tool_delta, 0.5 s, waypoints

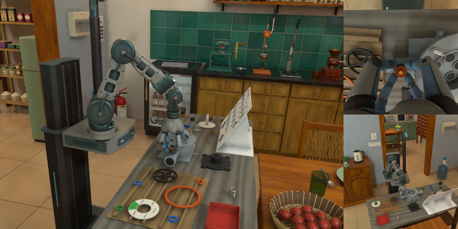R 19 622 1257, 0 100 0, 86 0 51, 32, tips 0 -26 157, 26 0 157, 0 24 156, -25 0 156. Base. Camera 705, 1 34 94, 100 -3 0

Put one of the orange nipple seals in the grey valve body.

R499500492500500500508t500497500i502500500m500505501r496500501
